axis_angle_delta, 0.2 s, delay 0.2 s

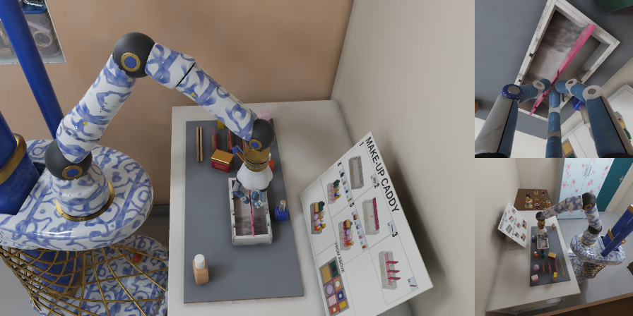R 522 72 71, -2 -3 -100, 97 24 -2, 9, tips 0 -14 146, 9 7 145, -10 7 146. Base. Camera 592 -624 1049, -11 65 -76, 98 18 2

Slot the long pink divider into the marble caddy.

position: -0.2 0.6 0.2; rotation: -0.25 0.96 -0.14 0.2; gripper: 0.8; thumb: 0.0 0.3 0.0; index: 0.0 -0.1 0.2; middle: 0.0 -0.2 0.1
base: 0.0 0.0 0.0
